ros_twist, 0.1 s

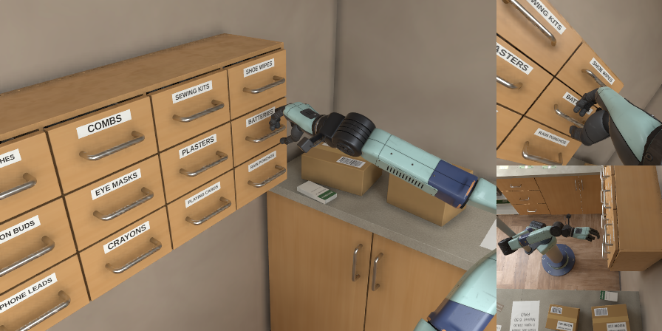R 209 -512 1295, 40 -59 -70, 41 -56 72, 26, tips 15 26 125, 23 67 125, 6 68 125, -10 40 66, -21 39 60. Camera 327 602 1785, -3 -89 -46, -100 5 -4

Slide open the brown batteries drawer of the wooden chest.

twist: {linear: {x: 0.051, y: -0.119, z: -0.086}, angular: {x: -0.02, y: -0.05, z: -0.05}}
gripper: {position: 0.022}
thumb: {thumb_x: -0.001, thumb_y: 0.030, thumb_z: 0.000}
index: {index_x: 0.000, index_y: -0.019, index_z: -0.005}
middle: {middle_x: 0.000, middle_y: -0.032, middle_z: -0.001}
ring: {ring_x: 0.000, ring_y: 0.000, ring_z: 0.000}
little: {little_x: 0.000, little_y: 0.000, little_z: 0.000}
